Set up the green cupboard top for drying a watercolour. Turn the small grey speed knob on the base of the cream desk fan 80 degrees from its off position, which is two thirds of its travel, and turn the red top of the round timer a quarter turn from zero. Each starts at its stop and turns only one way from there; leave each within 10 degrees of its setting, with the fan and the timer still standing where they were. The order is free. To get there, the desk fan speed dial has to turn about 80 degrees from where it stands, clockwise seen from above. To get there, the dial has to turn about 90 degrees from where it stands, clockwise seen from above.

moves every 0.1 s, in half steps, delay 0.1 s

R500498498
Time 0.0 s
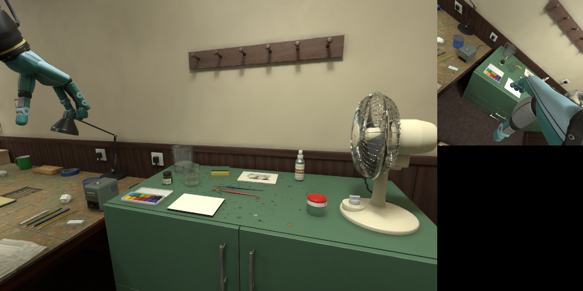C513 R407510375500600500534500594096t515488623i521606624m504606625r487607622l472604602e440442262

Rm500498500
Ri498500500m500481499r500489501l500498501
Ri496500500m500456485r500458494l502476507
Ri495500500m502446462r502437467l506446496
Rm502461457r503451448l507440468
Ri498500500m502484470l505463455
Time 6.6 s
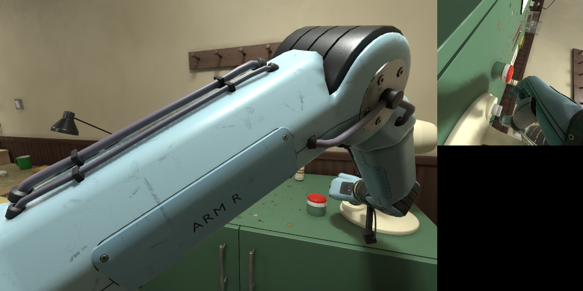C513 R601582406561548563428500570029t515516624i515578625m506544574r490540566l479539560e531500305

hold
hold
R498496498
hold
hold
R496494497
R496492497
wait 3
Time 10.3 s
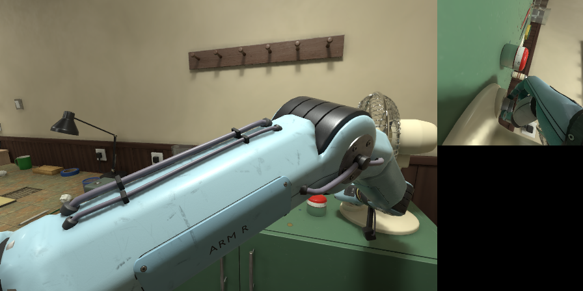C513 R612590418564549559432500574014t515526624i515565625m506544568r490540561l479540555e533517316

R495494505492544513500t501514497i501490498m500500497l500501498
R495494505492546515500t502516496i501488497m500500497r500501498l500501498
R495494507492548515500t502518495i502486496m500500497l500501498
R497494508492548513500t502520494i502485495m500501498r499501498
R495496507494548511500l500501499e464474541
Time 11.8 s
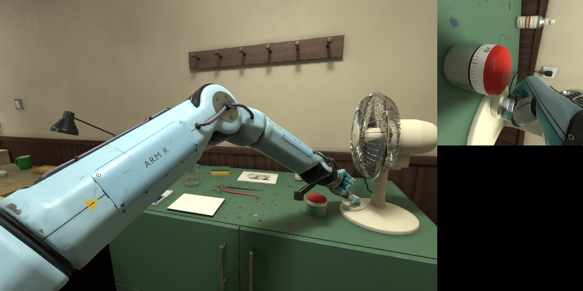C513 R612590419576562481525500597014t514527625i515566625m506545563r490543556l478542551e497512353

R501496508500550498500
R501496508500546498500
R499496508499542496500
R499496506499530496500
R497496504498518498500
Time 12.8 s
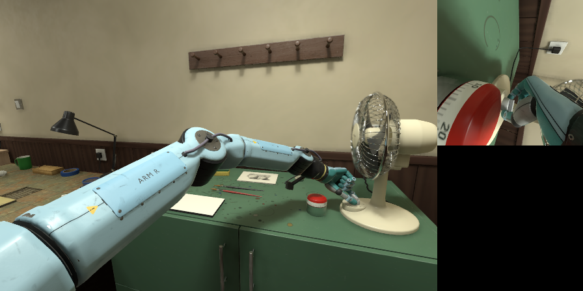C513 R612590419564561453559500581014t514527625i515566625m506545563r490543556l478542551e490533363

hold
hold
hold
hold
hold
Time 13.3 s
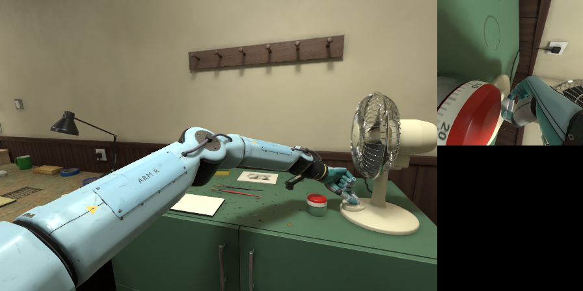C513 R612590419564561453559500581014t514527625i515566625m506545563r490543556l478542551e490533363

hold
hold
hold
hold
hold
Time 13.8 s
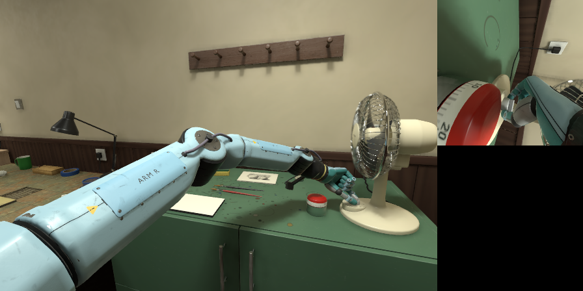C513 R612590419564561453559500581014t514527625i515566625m506545563r490543556l478542551e490533363

hold
hold
hold
hold
hold
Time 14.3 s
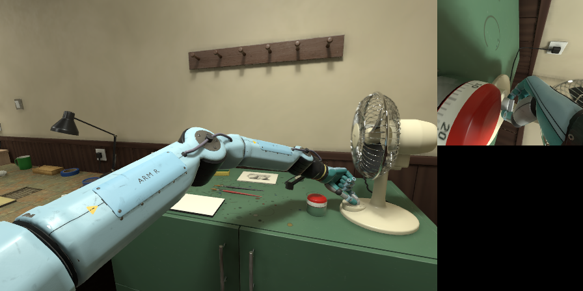C513 R612590419564561453559500581014t514527625i515566625m506545563r490543556l478542551e490533363

hold
hold
hold
hold
hold
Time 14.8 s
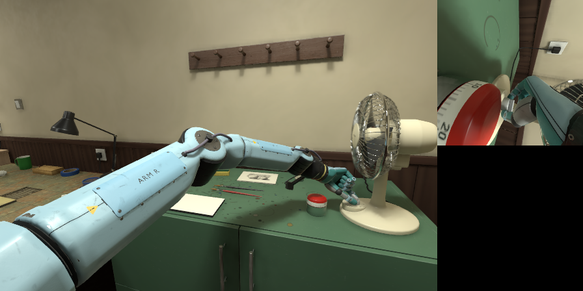C513 R612590419564561453559500581014t514527625i515566625m506545563r490543556l478542551e490533363

hold
hold
hold
hold
hold
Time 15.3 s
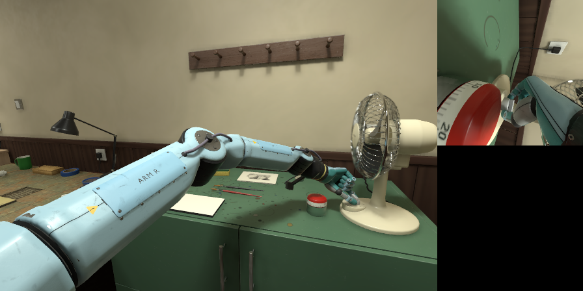C513 R612590419564561453559500581014t514527625i515566625m506545563r490543556l478542551e490533363

hold
hold
hold
hold
hold
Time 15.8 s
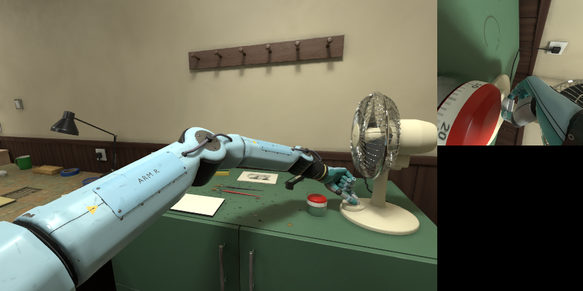C513 R612590419564561453559500581014t514527625i515566625m506545563r490543556l478542551e490533363

hold
hold
hold
hold
hold
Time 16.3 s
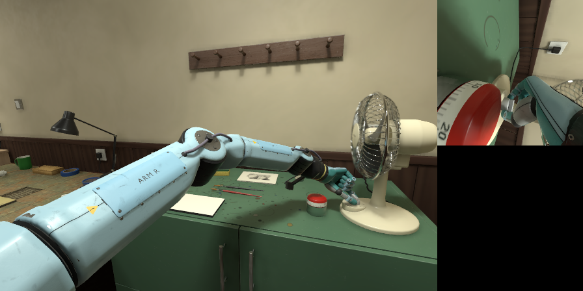C513 R612590419564561453559500581014t514527625i515566625m506545563r490543556l478542551e490533363

hold
hold
hold
Rt503517495i502486497
R496496501502500502500t502508498i501494499
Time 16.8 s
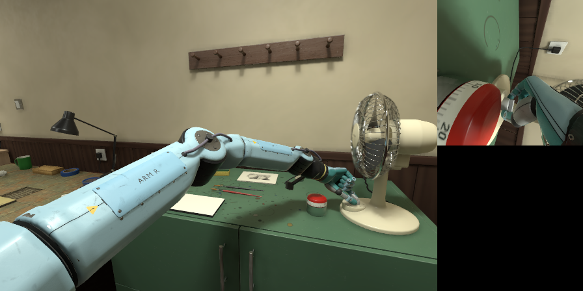C513 R612590419564561453559500581014t514527625i515566625m506545563r490543556l478542551e490533363

R495494503t500499500i500500499
R493490507i500500499
R486482512502498502500t500499500
R478474513503498505500i500501500
R470472510508496513500t500499500
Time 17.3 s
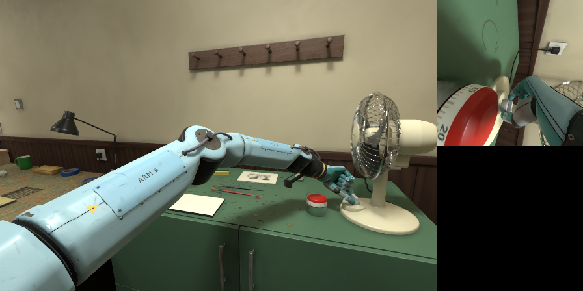C513 R610589420563563454559500581016t514525625i515567624m506545563r490543556l478542551e490532363

R465474503513494522500t500494500i500506501m500499503r500498502l500499502
R458474500518490531500t500491500i500510501m500499507r500499504
R452474499521488537500t501489500i500512501m500498507r500497505l501498505
R448472498524486540500t501489500i500512500m500500506r500499506l500499504
R448470498524486542500t500489500i500511500m500500504l500500503
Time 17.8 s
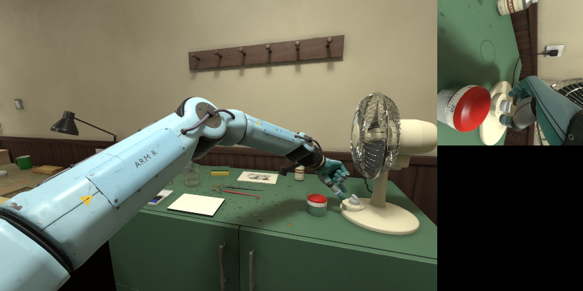C513 R603585421552577464554503584032t515515625i515580626m506543570r490540561l478540555e490518359

R450466499524484542500t500489500i500511500m500501503r500501503l500500502
R452466497524484544500t500490500i500510500m500500502r500500502
R454466497526486544500r500500502l500500501
R456466496526486544500i500502500l500500501
R456466494526486544500r500500501
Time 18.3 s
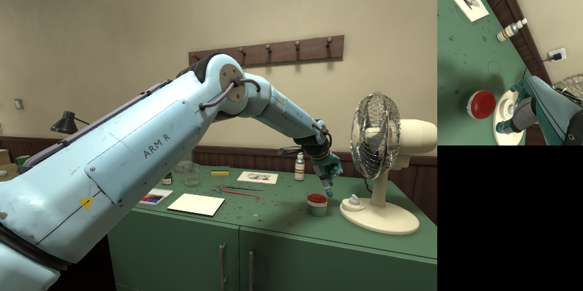C513 R592580422529594482544503590054t515500625i515595626m506543574r490540565l478540558e500500345

R458466494524486542500
R464468495523488538500
R472476496518490531500l501499501
R480482495513492522500
R486488496508494515500
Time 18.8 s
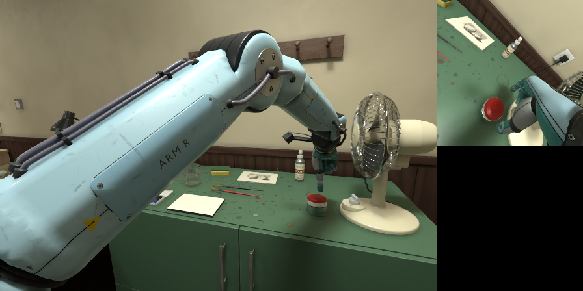C513 R584575422505600498536501593055t515500625i515595626m506543574r490540566l478539559e510494331

hold
hold
hold
hold
hold
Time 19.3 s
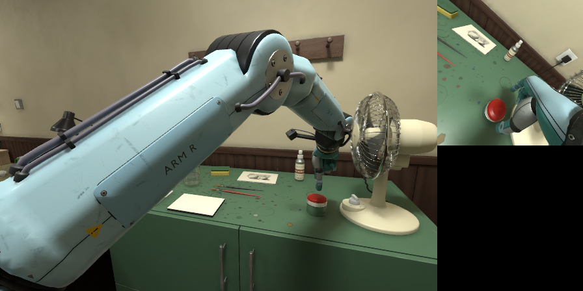C513 R583574421500600500534500594055t515500625i515595626m506543574r490540566l479539559e513495328

hold
R496498499
hold
hold
hold
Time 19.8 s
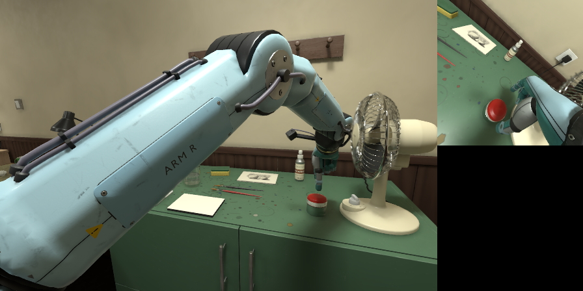C513 R582574422500600500534500594055t515500625i515595626m506543574r490540566l479539559e513495328

hold
hold
hold
hold
hold
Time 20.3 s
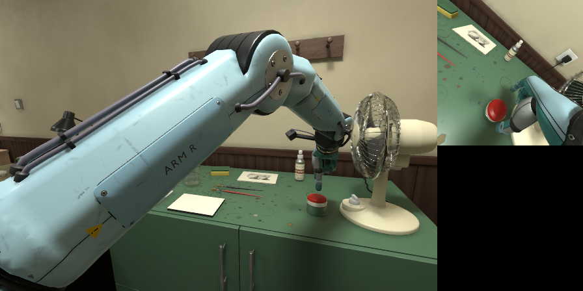C513 R582574422500600500534500594055t515500625i515595626m506543574r490540566l479539559e513495328

hold
hold
hold
hold
hold
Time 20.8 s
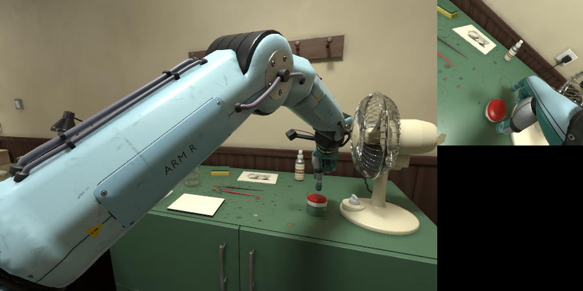C513 R582574422500600500534500594055t515500625i515595626m506543574r490540566l479539559e513495328

hold
hold
hold
hold
hold
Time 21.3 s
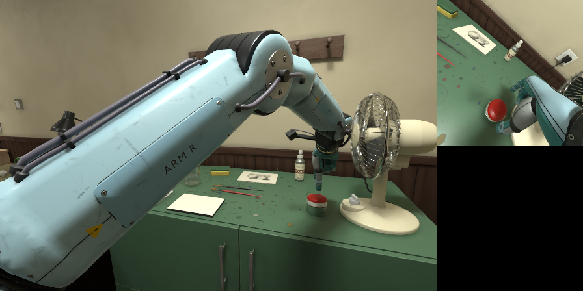C513 R582574422500600500534500594055t515500625i515595626m506543574r490540566l479539559e513495328

hold
hold
hold
hold
hold
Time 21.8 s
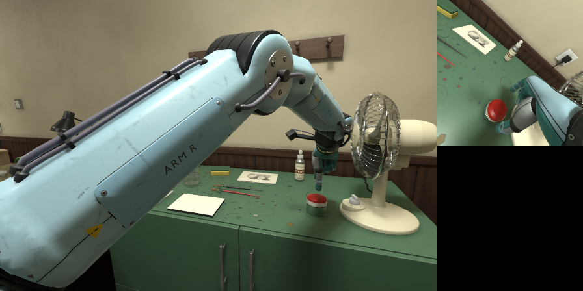C513 R582574422500600500534500594055t515500625i515595626m506543574r490540566l479539559e513495328

hold
hold
hold
hold
hold
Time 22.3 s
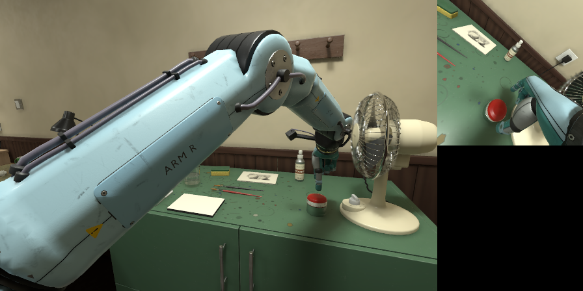C513 R582574422500600500534500594055t515500625i515595626m506543574r490540566l479539559e513495328

hold
hold
hold
hold
hold
